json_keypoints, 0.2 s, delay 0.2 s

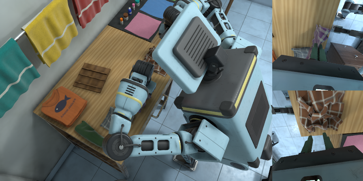R 448 -218 895, -1 0 -100, 99 17 -1, 35. L 403 157 926, 1 0 -100, -100 0 -1, 4. Base. Camera 180 563 1811, 26 -40 -88, -86 -51 -2
{"right": {"points": [449.4, -217.4, 1015.2, 421.3, -222.4, 895.4, 475.5, -213.0, 894.9]}, "left": {"points": [401.9, 157.0, 1046.1, 391.1, 156.6, 926.0, 414.7, 156.5, 926.2]}, "base": [0.0, 0.0, 0.000]}

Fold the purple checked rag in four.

{"right": {"points": [449.3, -217.4, 1015.2, 421.2, -222.3, 895.5, 475.4, -213.0, 895.0]}, "left": {"points": [417.6, 157.0, 1034.5, 401.6, 156.6, 915.0, 426.1, 156.6, 914.2]}}
